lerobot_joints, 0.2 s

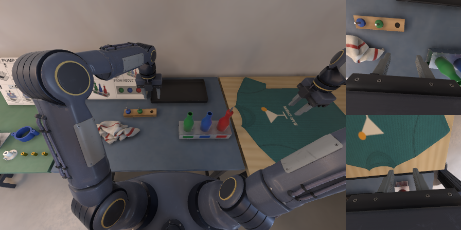R joints 33 17 -2 74 -16 77 -123, 402 -530 272, 0 0 -100, -100 0 0, 42. L joints -25 37 -10 81 -14 69 23, 514 104 228, -1 0 -100, 1 -100 0, 56. Torso joints 570. Base. Head 0 55. Camera 45 -2 733, 57 0 -82, 0 -100 0
{"right_j1.pos": 32.8, "right_j2.pos": 17.4, "right_j3.pos": -2.3, "right_j4.pos": 74.2, "right_j5.pos": -16.1, "right_j6.pos": 77.3, "right_j7.pos": -123.0, "right_grip.pos": 38, "left_j1.pos": -24.8, "left_j2.pos": 36.8, "left_j3.pos": -9.9, "left_j4.pos": 81.1, "left_j5.pos": -14.3, "left_j6.pos": 69.2, "left_j7.pos": 22.9, "left_grip.pos": 51, "t1.pos": 570.4, "forward.pos": 0.0, "left.pos": 0.0, "turn_left.pos": 0.0, "pan.pos": -0.1, "tilt.pos": 55.1}

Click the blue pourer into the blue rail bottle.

{"right_j1.pos": 32.8, "right_j2.pos": 17.4, "right_j3.pos": -2.3, "right_j4.pos": 74.2, "right_j5.pos": -16.1, "right_j6.pos": 77.2, "right_j7.pos": -122.9, "right_grip.pos": 38, "left_j1.pos": -18.8, "left_j2.pos": 37.5, "left_j3.pos": -10.9, "left_j4.pos": 82.8, "left_j5.pos": -14.9, "left_j6.pos": 64.7, "left_j7.pos": 17.4, "left_grip.pos": 51, "t1.pos": 570.4, "forward.pos": 0.1, "left.pos": 0.0, "turn_left.pos": 0.0, "pan.pos": 0.1, "tilt.pos": 55.0}
